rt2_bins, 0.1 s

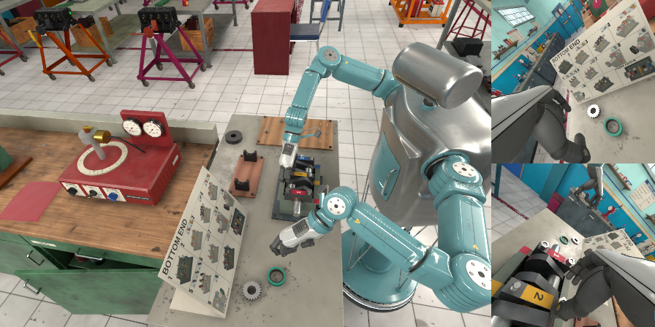R 500 43 146, 0 -1 -100, 40 92 -1, 49, tips 19 4 125, 24 68 126, 6 68 125. L 506 383 204, 0 0 -100, -95 -31 0, 31, tips 16 -15 108, 16 -79 109, 6 -44 74. Base. Camera 560 782 938, 9 -71 -70, -100 -6 -7

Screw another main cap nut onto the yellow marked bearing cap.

0 130 125 130 128 128 128 173 128 131 127 128 128 128 128 128 128 128 128 128 128 128 128 173 128 128 128 128 128 128 128 128 128 128 128 128
